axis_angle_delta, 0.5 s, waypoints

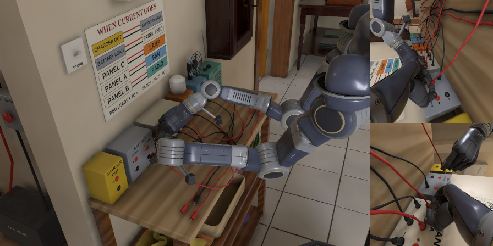R 657 58 78, 74 -1 -67, 1 100 0, 7, tips 20 31 107, 18 60 107, 6 45 63, -10 43 56, -22 42 51. L 604 196 87, 77 -4 -63, 5 100 0, 1, tips 18 -35 107, 19 -58 108, 6 -45 62, -11 -44 55, -22 -42 50. Base. Camera 61 919 757, 43 -74 -52, -88 -46 -7

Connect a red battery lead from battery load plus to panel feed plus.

right position: -6.7 -8.6 1.5; rotation: 0.13 0.16 -0.98 17.9; gripper: 0.8; thumb: -0.1 0.0 -0.1; index: 0.0 0.4 0.1; middle: 0.0 -0.1 1.1; ring: 0.0 -0.3 0.8; little: 0.1 -0.3 0.7
left position: 1.0 -4.0 -1.1; rotation: 0.01 1.00 0.07 6.1; gripper: 0.0; thumb: 0.1 -1.0 -0.5; index: 0.2 1.0 -0.6; middle: 0.0 0.0 0.0; ring: 0.0 0.0 0.0; little: 0.0 0.0 0.0
base: 0.0 0.0 0.0
